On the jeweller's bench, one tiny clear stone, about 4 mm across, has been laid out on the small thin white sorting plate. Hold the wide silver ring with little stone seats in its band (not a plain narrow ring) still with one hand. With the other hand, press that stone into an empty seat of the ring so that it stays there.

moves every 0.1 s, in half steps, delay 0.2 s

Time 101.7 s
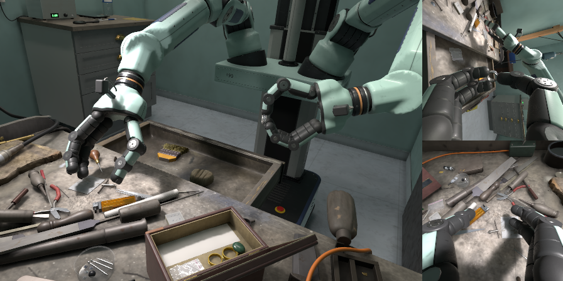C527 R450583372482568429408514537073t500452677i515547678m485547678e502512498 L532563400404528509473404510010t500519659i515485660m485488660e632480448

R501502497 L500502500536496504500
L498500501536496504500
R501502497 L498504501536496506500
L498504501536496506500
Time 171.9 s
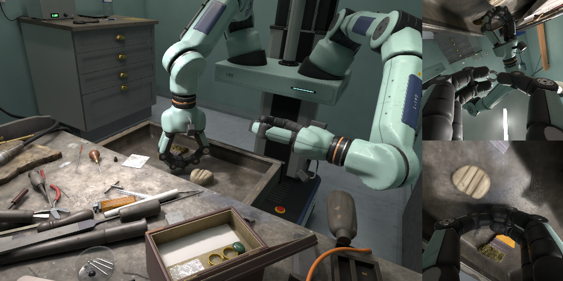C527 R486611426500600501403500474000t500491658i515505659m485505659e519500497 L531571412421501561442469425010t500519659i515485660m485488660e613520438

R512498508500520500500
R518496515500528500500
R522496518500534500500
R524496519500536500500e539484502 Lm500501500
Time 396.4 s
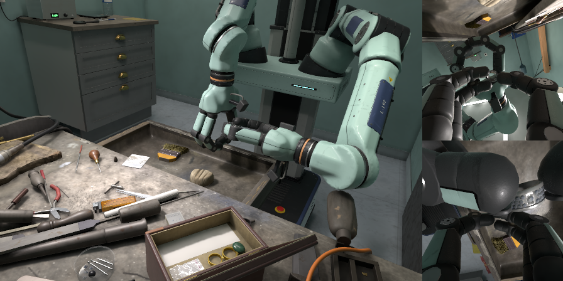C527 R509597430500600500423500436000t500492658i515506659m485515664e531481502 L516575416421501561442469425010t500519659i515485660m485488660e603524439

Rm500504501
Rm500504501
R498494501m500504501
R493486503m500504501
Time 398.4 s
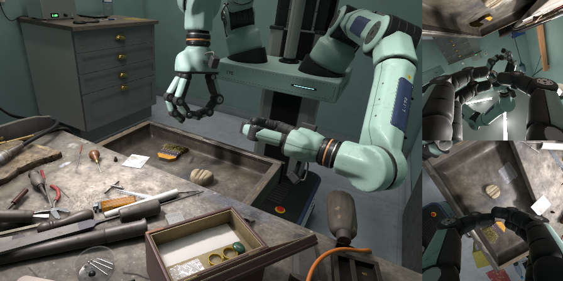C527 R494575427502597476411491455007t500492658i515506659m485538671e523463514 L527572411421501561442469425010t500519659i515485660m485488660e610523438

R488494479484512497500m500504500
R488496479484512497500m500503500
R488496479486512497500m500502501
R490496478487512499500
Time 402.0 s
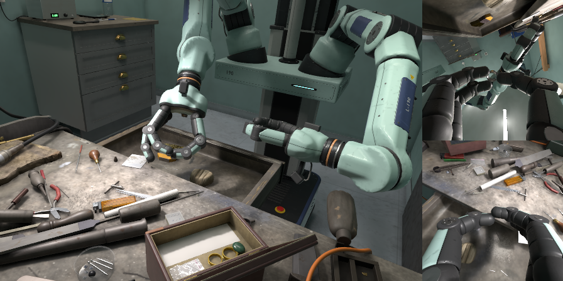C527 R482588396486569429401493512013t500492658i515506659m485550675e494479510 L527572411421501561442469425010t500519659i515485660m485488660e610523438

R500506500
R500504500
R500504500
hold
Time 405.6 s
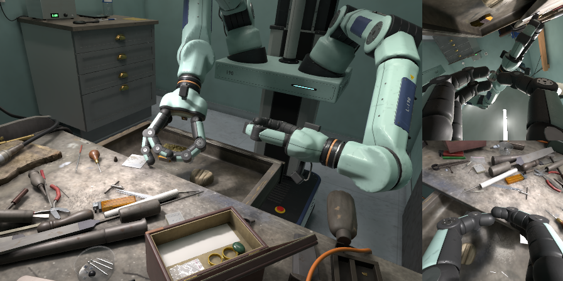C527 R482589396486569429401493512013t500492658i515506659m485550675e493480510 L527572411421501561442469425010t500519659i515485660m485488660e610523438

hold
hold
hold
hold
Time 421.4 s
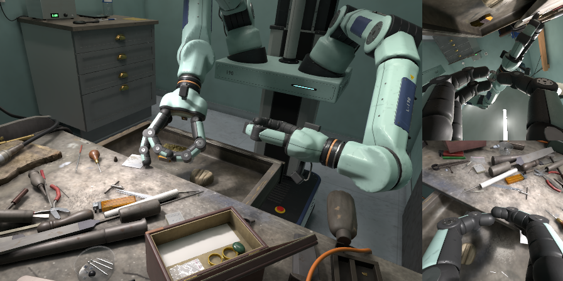C527 R482589396486569429401493512019t500492658i515506659m485561679e493480510 L527572411421501561442469425010t500519659i515485660m485488660e610523438

hold
Rm500502501
Rm500502501
Rm500502501
Rm500503500
Rm500503500
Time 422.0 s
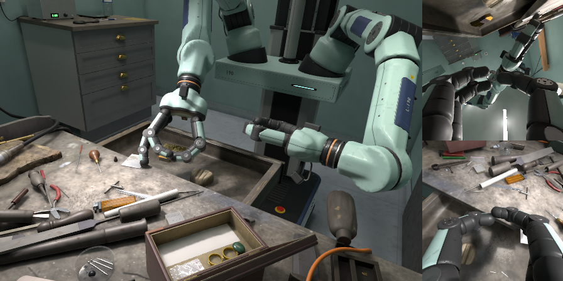C527 R482589396486569429401493512020t500492658i515506659m485564680e493480510 L527572411421501561442469425010t500519659i515485660m485488660e610523438

Rm500503500
hold
Rm500502500
Rm500502500
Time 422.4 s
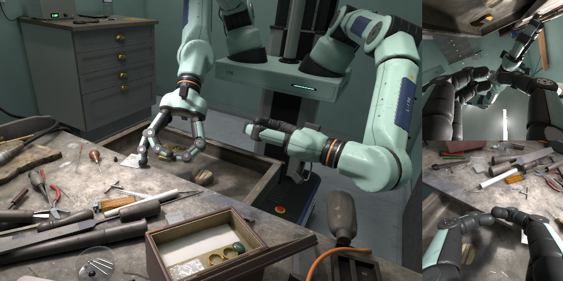C527 R482589396486569429401493512022t500492658i515506659m485567680e493480510 L527572411421501561442469425010t500519659i515485660m485488660e610523438

Rm500502500
Rm500502500
Rm500502500
hold
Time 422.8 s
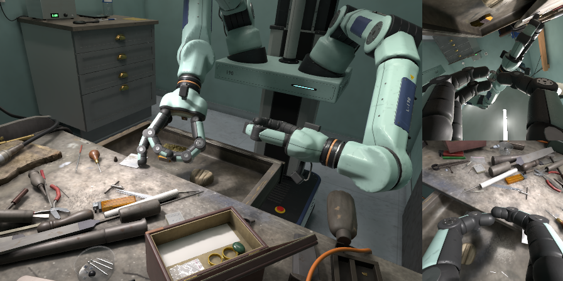C527 R482589396486569429401493512023t500492658i515506659m485569680e493480510 L527572411421501561442469425010t500519659i515485660m485488660e610523438

Rm500502500
hold
Rm500502500
hold
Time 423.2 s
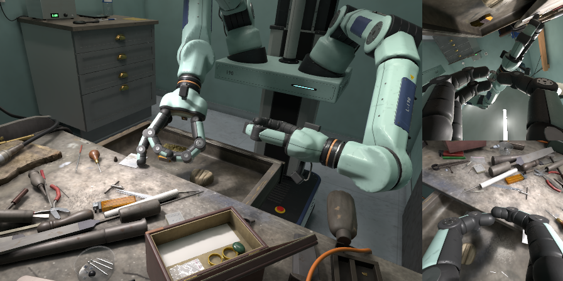C527 R482589396486569429401493512024t500492658i515506659m485571680e493480510 L527572411421501561442469425010t500519659i515485660m485488660e610523438

Rm500502500
hold
Rm500502500
Rm500502500
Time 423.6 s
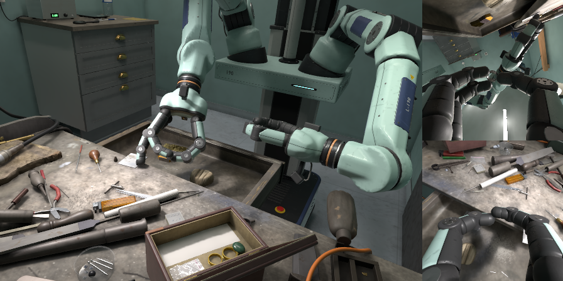C527 R482589396486569429401493512024t500492658i515506659m485573680e493480510 L527572411421501561442469425010t500519659i515485660m485488660e610523438

hold
Rm500502500
Rm500502500
hold
Rm500502500
Rm500502500
Rm500502500
Rm500502500
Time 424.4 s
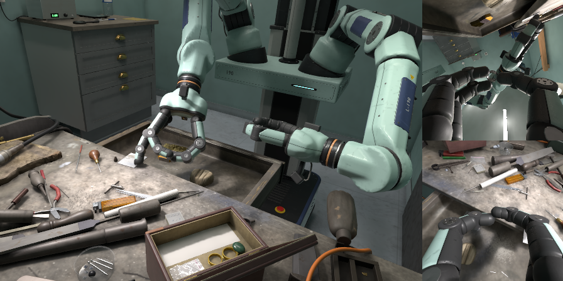C527 R482589396486569429401493512028t500492659i515506659m485579680e493480510 L527572411421501561442469425010t500519659i515485660m485488660e610523438

Rm500502500
Rm500502500
Rm500502500
Rm500502500
Rm500502500
Rm500503500
hold
Rm500503499
Rm500504499
R500502500
hold
R500502500m500503499
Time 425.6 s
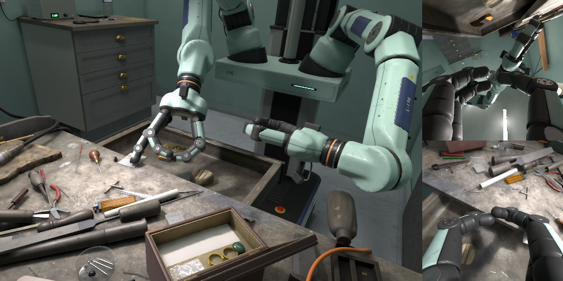C527 R482589396486569429401493512032t500493659i515506659m485588679e493481510 L527572411421501561442469425010t500519659i515485660m485488660e610523438

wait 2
Rm500501500
hold
R500500500
R500502500
R500504500
hold
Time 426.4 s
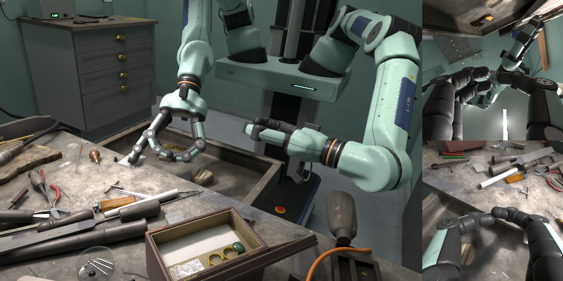C527 R482590396486569429401493512033t500493658i515506659m485591678e493481510 L527572411421501561442469425010t500519659i515485660m485488660e610523438

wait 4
R500502500
hold
hold
Rm500499500
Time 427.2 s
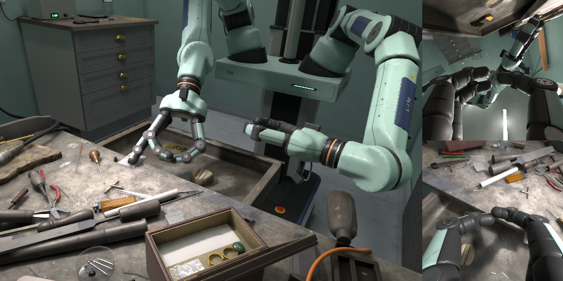C527 R482590396486569429401493512033t500493658i515506659m485591678e493481510 L527572411421501561442469425010t500519659i515485660m485488660e610523438

hold
Rm500498500
Rm500498501
hold
R500502500m500497502
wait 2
R499502498m500498501
R500502494500502500500m500499500
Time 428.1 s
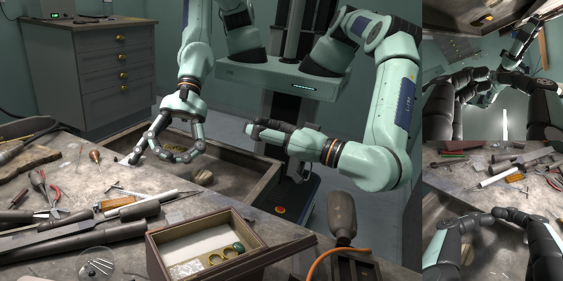C527 R482590396486569429401492512033t500493658i515506659m485590679e493481510 L527572411421501561442469425010t500519659i515485660m485488660e610523438

R500502489500506500500m500500499
R499502485501508497500m500501499
R497502480501510497500m500501499
R495502476499510498500
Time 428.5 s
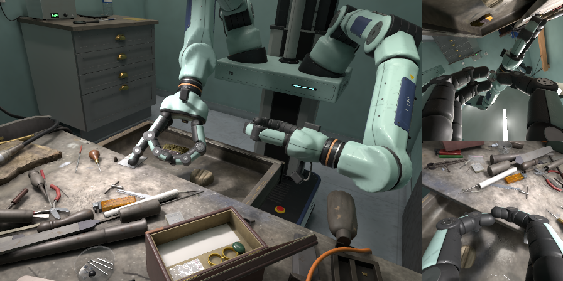C527 R482591393483570431402492516033t500493658i515506659m485591677e498482507 L527572411421501561442469425010t500519659i515485660m485488660e610523438

R493504477500512500500m500498501
R489502476500512500500m500497502
R491504476499512498500
R491500476499512498500
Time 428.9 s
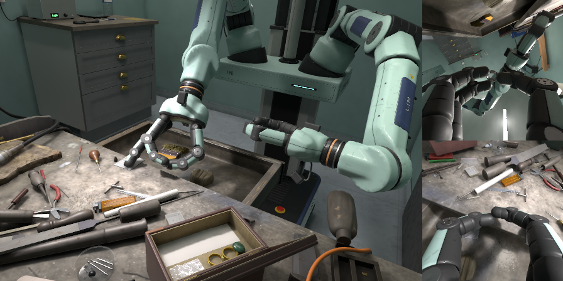C527 R480591389478570432403492523034t500493658i515506659m485593677e512485502 L527572411421501561442469425010t500519659i515485660m485488660e610523438

R492500479500510500500m500495502
R497500480498508501500m500494503e566542484
R494500485498506501500m500493503e543534488
R498500490497504499500
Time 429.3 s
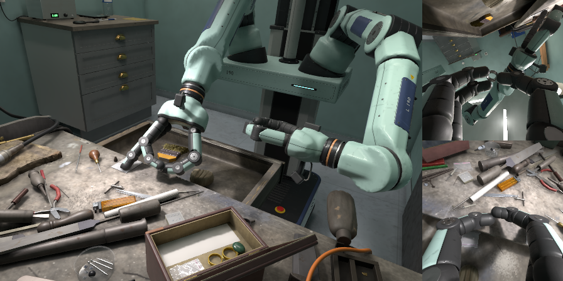C527 R478591385473570434405492530033t500493658i515506659m485591678e529493498 L527572411421501561442469425010t500519659i515485660m485488660e610523438

Rm500494502
R499502498m500497501 Li500504498m500503498
Rm500499500
Rm500501499
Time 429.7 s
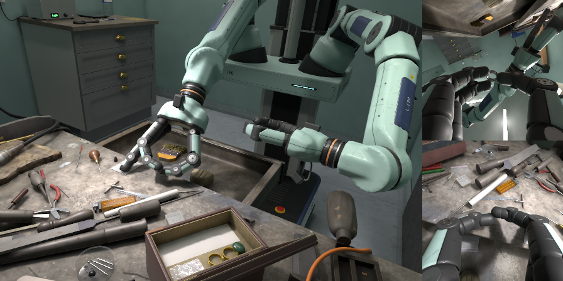C527 R478590383471569434406492532032t500493658i515506659m485589679e532496497 L527572411421501561442469425010t500519659i515485660m485488660e610523438

Rm500503498
R497502499m500504498
R497500497
R495500493
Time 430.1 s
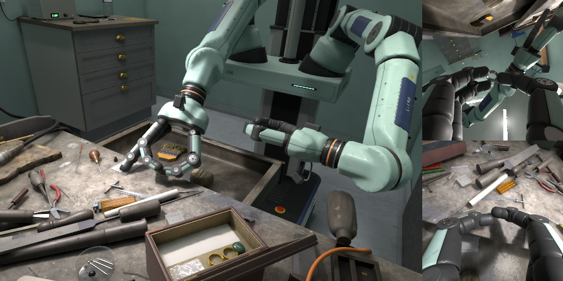C527 R478591383472569434406492532034t500493658i515506659m485591677e532496497 L527572411421501561442469425010t500519659i515485660m485488660e610523438

R493500488m500498501
R489500483500502500500m500497502
R488500479
R489500476m500497502
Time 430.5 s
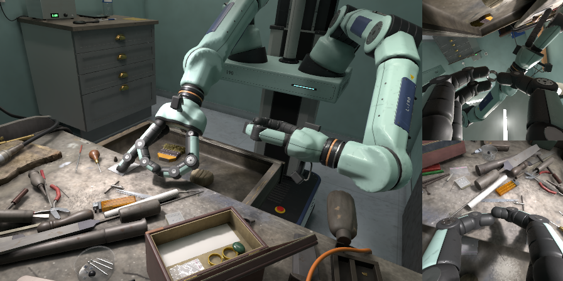C527 R476591380471570434406492533034t500493658i515506659m485592677e533500496 L527572411421501561442469425010t500519659i515485660m485488660e610523438

R485500476m500495502
R484500474m500495502
R483500472
R483500472m500497501
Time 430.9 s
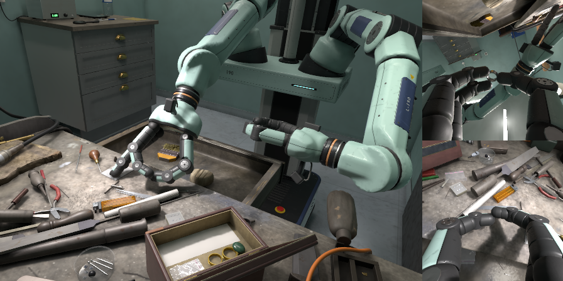C527 R474590376471570434406492533032t500493658i515506659m485589679e532508494 L527572411421501561442469425010t500519659i515485660m485488660e610523438

R486502475m500499500
R488502479499502498500m500502498
R489502481m500504497
R490502485m500505497
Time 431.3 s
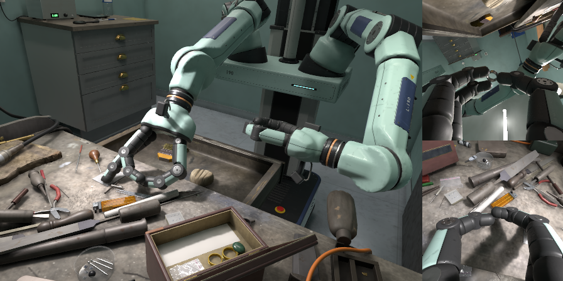C527 R471590370470570435406492534033t500493658i515506659m485590678e528517493 L527572411421501561442469425010t500519659i515485660m485488660e610523438

R494500489m500503499
Rm500497502
Rm500497502
Rm500497502
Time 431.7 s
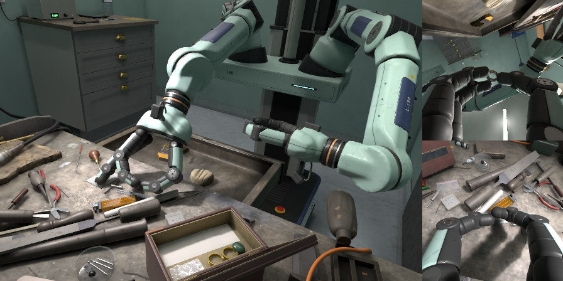C527 R470591369471570435406492534035t500493658i515506659m485593676e524521493 L527572411421501561442469425010t500519659i515485660m485488660e610523438

Rm500497502
Rm500497502
Rm500496502
R500496500m500495502
R500488500
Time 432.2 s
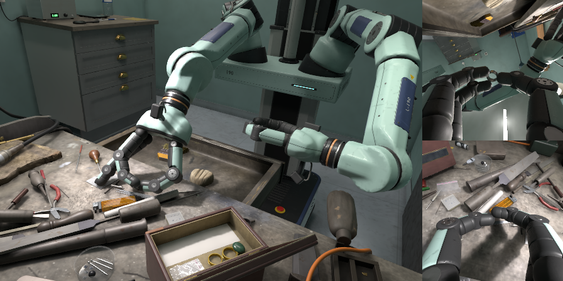C527 R470590369471570435406492534033t500493658i515506659m485590678e524521493 L527572411421501561442469425010t500519659i515485660m485488660e610523438

R500472506m500498500
R499454520m500501499
R496444536m500503498
R494444551m500503499
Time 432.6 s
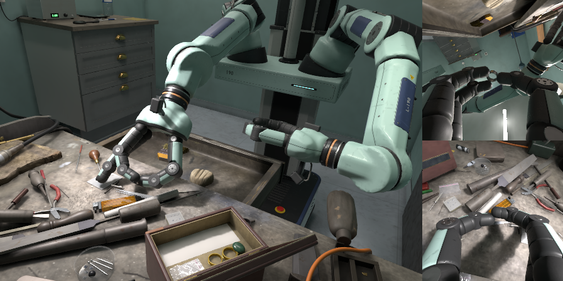C527 R469585370471570434406493534031t500493658i515506659m485587679e527514494 L527572411421501561442469425010t500519659i515485660m485488660e610523438

R487448562e519396523
R484452570e509398529
R477462575503500497500
R472472579504500494500
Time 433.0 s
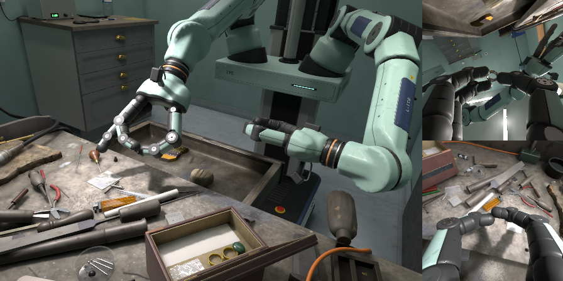C527 R467574383471569434406493534033t500493658i515506659m485590678e531492498 L527572411421501561442469425010t500519659i515485660m485488660e610523438

R464480582506502493500
R464480582506502493500
R464480582506500493500
R464478582506500493500
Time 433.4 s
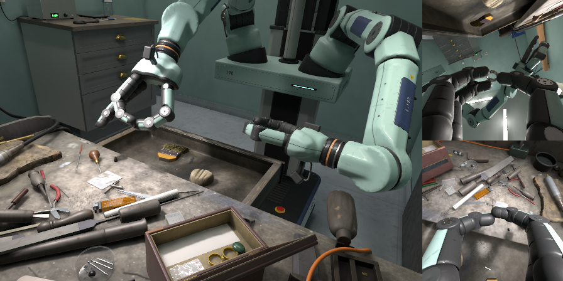C527 R461568401474572436406496534033t500493658i515506659m485590678e522473507 L527572411421501561442469425010t500519659i515485660m485488660e610523438

R462480580504500494500
R464480580504500494500
R462482582506500493500
R467482583506500493500e477458543
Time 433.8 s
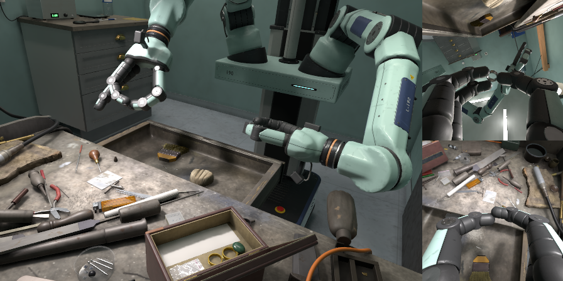C527 R454564416476575438406498534033t500493658i515506659m485590678e511459518 L527572411421501561442469425010t500519659i515485660m485488660e610523438

R471486583507502495500
R476490584507502495500
R477494586507500495500
R477494588507500497500
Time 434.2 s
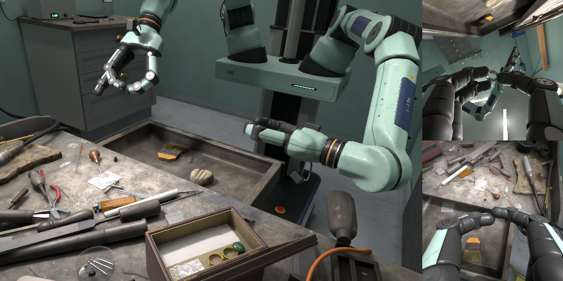C527 R449561434479578441406500534033t500493658i515506659m485590678e506450529 L527572411421501561442469425010t500519659i515485660m485488660e610523438

R479494587507500497500
R481494586507500497500
R482496571506500498500
R487498552506500498500
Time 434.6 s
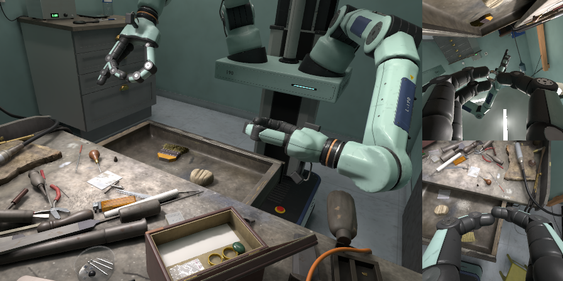C527 R444559454480581445406500534033t500493658i515506659m485590678e501443540 L527572411421501561442469425010t500519659i515485660m485488660e610523438

R493500528
hold
hold
hold
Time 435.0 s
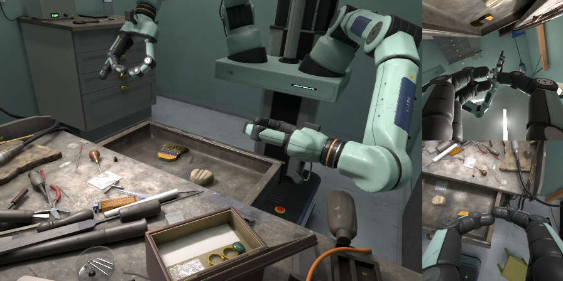C527 R443559459481582446406500534033t500493658i515506659m485590678e500441544 L527572411421501561442469425010t500519659i515485660m485488660e610523438

hold
L493504505491496499500
L485508510483492496500
L478508515476490492500
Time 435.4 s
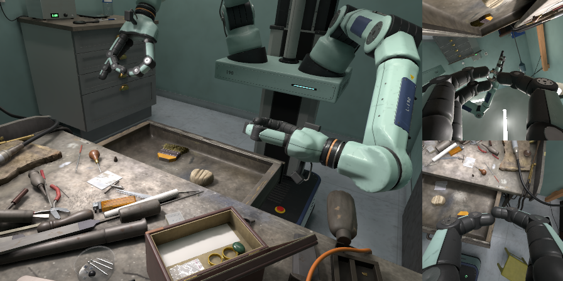C527 R443559459481582446406500534033t500493658i515506659m485590678e500441543 L527573411420503560442468425010t500519659i515485660m485488660e610521438

L474510516471488492500i500505498
L475514518469488490500t500495498m500504498
L477518517468490489500
L478522515468496484500
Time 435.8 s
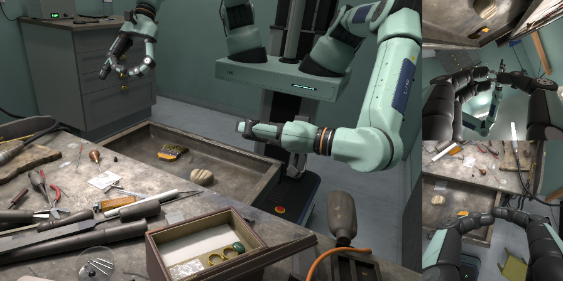C527 R443559459481582446406500534033t500493658i515506659m485590678e500441543 L521576415416520550447455429010t500519659i515485660m485488660e610506440

L479526512470500481500t500494498i500507497m500505498
L481530511471504481500
L483532511471506479500
L481532511471506479500
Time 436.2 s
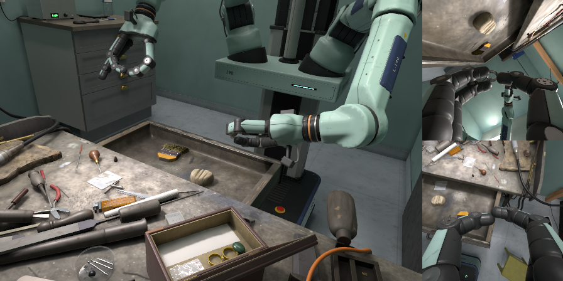C527 R443559459481582446406500534033t500493658i515506659m485590678e500441543 L517583418420541544440448440010t500519659i515485661m485488661e605495443

L481530511471504481500
L481530511471506481500
L483528511471508481500
L486522507474514482500
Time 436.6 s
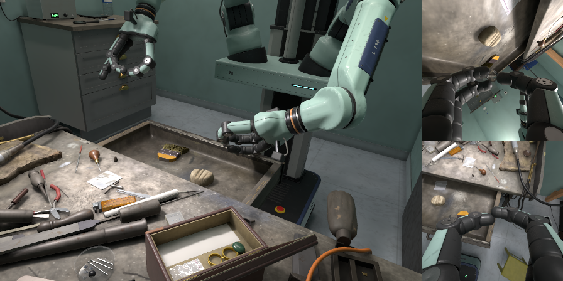C527 R443559459481582446406500534033t500493658i515506659m485590678e500441543 L513589419428557538431445452010t500519659i515485661m485488661e597488448

L489518506478520482500
L491514504481524484500t500495497
L491512504482526485500t500496498i500505497m500504498
L493512503482526485500
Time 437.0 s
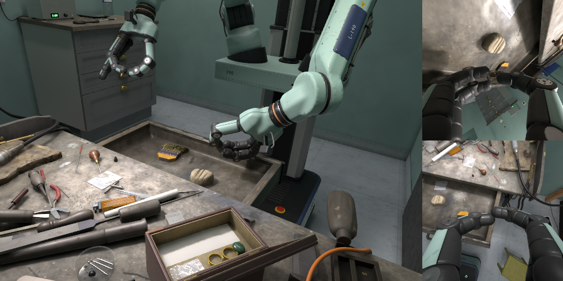C527 R443559459481582446406500534033t500493658i515506659m485590678e500441543 L511594421442573537418449474010t500519659i515485661m485488661e588486452

L493514505482526485500
L491514505482526485500
L491512504482526485500
L491512504482526485500
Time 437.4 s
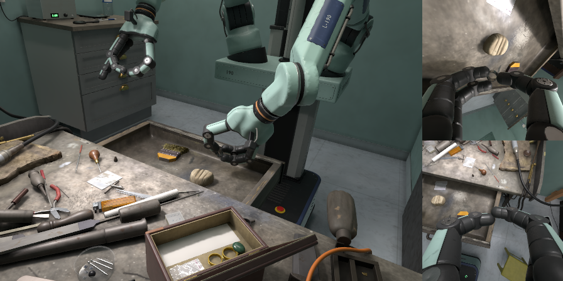C527 R443559459481582446406500534033t500493658i515506659m485590678e500441543 L510597421455582536411454494010t500519659i515485661m485488661e580487456

L491512504482526485500
L493510503482526487500t500495498i500506497
L493508503483528489500
L493504498482528492500
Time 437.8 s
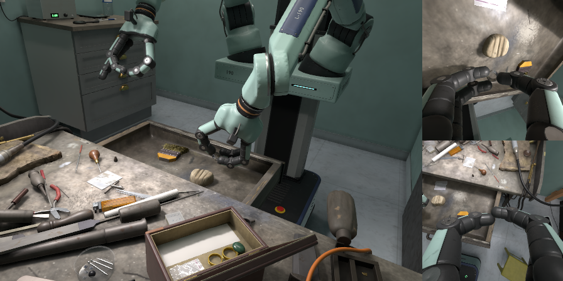C527 R443559459481582446406500534033t500493658i515506659m485590678e500441543 L508600422471590532408464517010t500519659i515485661m485488661e572488460

L490502497482530492500
L492500496483530494500
L491500499485530493500
L492500496485530493500
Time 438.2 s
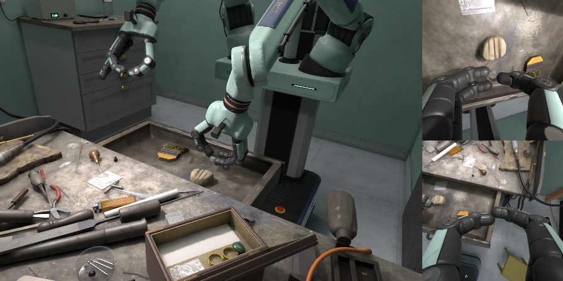C527 R443559459481582446406500534033t500493658i515506659m485590678e500441543 L507601421483595525414474544010t500519659i515485661m485488661e566489464

L492500496485530493500
L492502496485528493500
L492500496483528494500
L491498493483530494500
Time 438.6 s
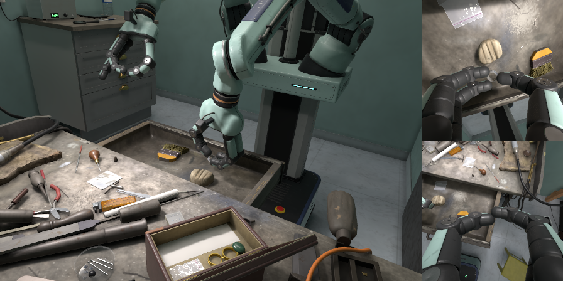C527 R443559459481582446406500534033t500493658i515506659m485590678e500441543 L505601420493598516425484564010t500519659i515485661m485488661e561490468

L486498490485530495500
L476496477483530496500
L468494467484530497500
L468492467489524498500
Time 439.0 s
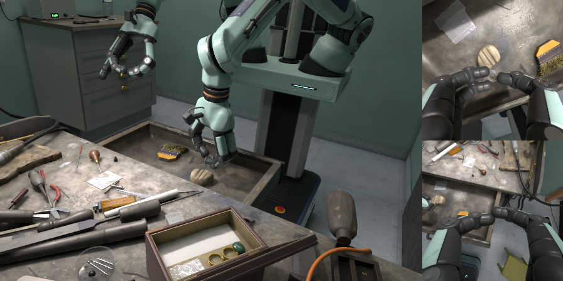C527 R443559459481582446406500534033t500493658i515506659m485590678e500441543 L503601417498600507438494578010t500519659i515485661m485488661e557491471

L478494474491516499500
L488496485
hold
hold
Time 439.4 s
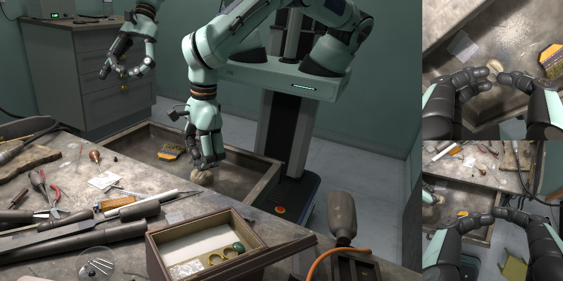C527 R443559459481582446406500534033t500493658i515506659m485590678e500441543 L498599411500600500449500586010t500519659i515485661m485488661e555497471

hold
L500500500
Re486498514
Re474498522
Re472498523
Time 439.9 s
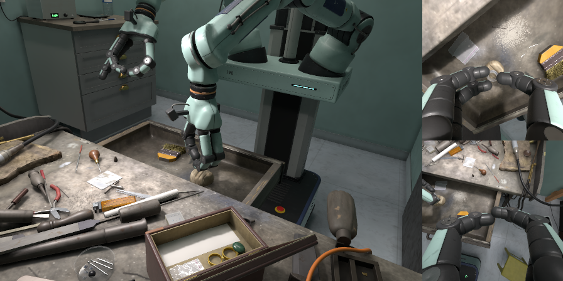C527 R443559459481582446406500534033t500493658i515506659m485590678e499441544 L498599411500600500449499586010t500519659i515485661m485488661e555497471

Re477498517
Re480498516
Re481500513
Re481500513
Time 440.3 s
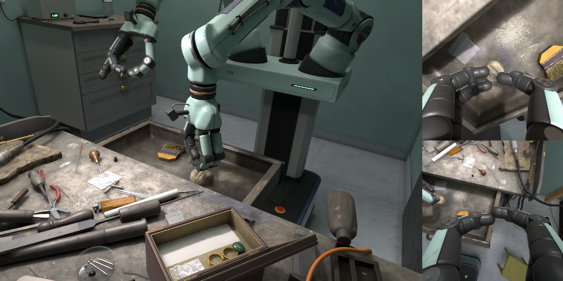C527 R443559459481582446406500534033t500493658i515506659m485590678e494441548 L498599411500600500449500586010t500519659i515485661m485488661e555497471

hold
R508504499498502501500e481500513 L501492504
R525514497496502501500e473504519 L504478509
R540522498493502503500 L506464515
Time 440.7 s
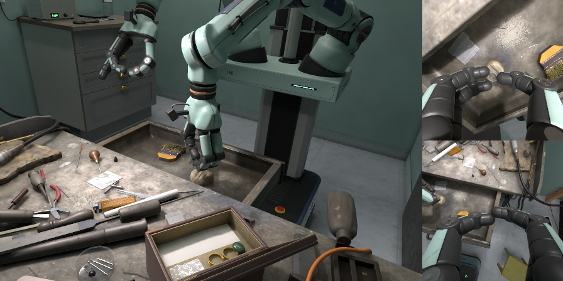C527 R444560459480582446406500535033t500493658i515506659m485590678e491441551 L498598412500600500449499586010t500519659i515485661m485488661e555496471

R552528496491504504500 L510456520
R557530493491504504500 L510450522
R559532493489504504500 L512448526
R560534495489504504500 L512450527
